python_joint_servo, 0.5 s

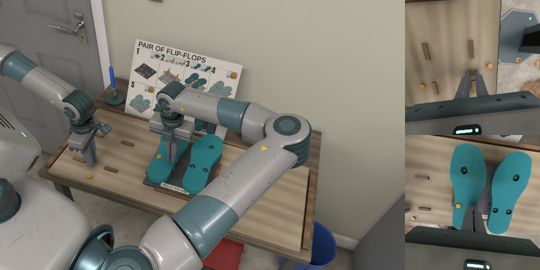R joints 103 25 -104 111 -82 78 -103, 535 -72 111, 0 -1 -100, 12 -99 1, 3. L joints 98 43 -111 133 -97 75 13, 440 187 36, 0 0 -100, -97 -23 0, 15. Torso joints 642. Base. Camera -87 -398 978, 64 24 -73, 43 -90 9
right.servo_j([1.797, 0.445, -1.823, 1.946, -1.439, 1.362, -1.803])
right.gripper.move(0.003)
left.servo_j([1.707, 0.750, -1.943, 2.320, -1.692, 1.302, 0.232])
left.gripper.move(0.015)
torso.move(0.642)
base.move(0.000, 0.000, 0.000)

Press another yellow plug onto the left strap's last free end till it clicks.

right.servo_j([1.779, 0.441, -1.831, 1.941, -1.458, 1.352, -1.801])
right.gripper.move(0.007)
left.servo_j([1.756, 0.759, -1.903, 2.329, -1.617, 1.331, 0.218])
left.gripper.move(0.000)
